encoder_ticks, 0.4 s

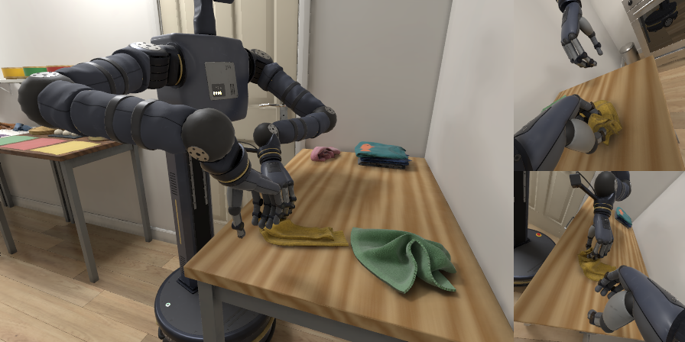R joints 68 60 -77 84 116 -74 -79, 506 -298 898, -1 0 -100, -8 100 0, 34, tips 15 22 124, 21 71 125, 4 72 125, -13 72 122, -28 74 109. L joints 56 11 -92 106 15 -67 64, 427 -134 830, 12 -9 -99, -77 62 -15, 9, tips 16 -43 121, 21 -65 124, 4 -67 124, -13 -67 121, -28 -69 109. Torso joints 699. Base. Camera 839 -647 1172, -63 71 -32, 75 66 -2
2821,2733,1174,3000,3372,1211,1146,34,15,22,124,21,71,125,4,72,125,-13,72,122,-28,74,109,2680,2179,1006,3249,2224,1285,2771,9,16,-43,121,21,-65,124,4,-67,124,-13,-67,121,-28,-69,109,699,0,0,2048

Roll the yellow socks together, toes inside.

2821,2733,1174,3000,3372,1211,1146,35,15,22,124,21,71,125,4,72,125,-13,72,122,-28,74,109,2682,2191,1019,3295,2195,1262,2783,38,15,-22,125,21,-73,125,4,-72,126,-13,-74,121,-28,-74,109,699,0,0,2048
